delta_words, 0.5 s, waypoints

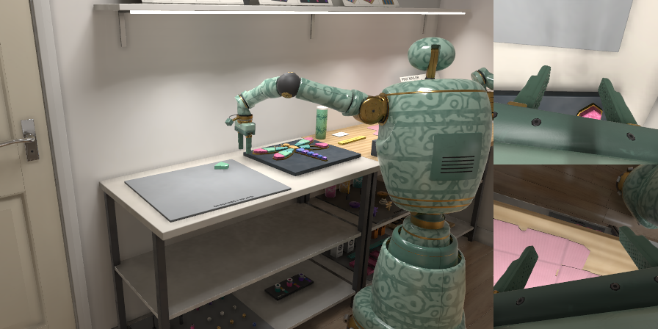R 1059 485 2031, 0 100 0, -38 0 -93, 110. L -6 568 1871, 0 100 0, -44 0 90, 66. Base. Camera 638, 0 32 95, 100 0 0

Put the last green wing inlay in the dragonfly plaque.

R right 0 L left 78 down 4 near 70 tipnear 1 ccw 37
